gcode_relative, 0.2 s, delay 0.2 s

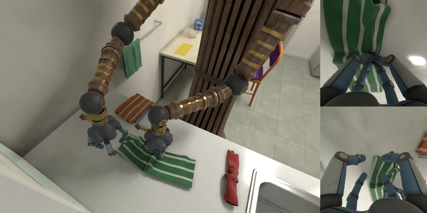R 776 -165 1011, -1 0 -100, -84 55 1, 70, tips 0 -45 179, 45 0 179, 0 45 179, -45 0 179. L 637 11 931, 1 0 -100, -55 -84 -1, 10, tips 0 11 180, 13 2 179, 0 -18 181, -14 0 181. Camera 936 250 1701, -53 -40 -75, -61 79 0

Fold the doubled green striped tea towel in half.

T1 G91 G1 X0.2 Y19.5 Z-0.5 A0.0 B0.0 C0.0 S70.4
T2 G91 G1 X-0.2 Y-0.2 Z2.6 A0.9 B-3.7 C-0.1 S0.0
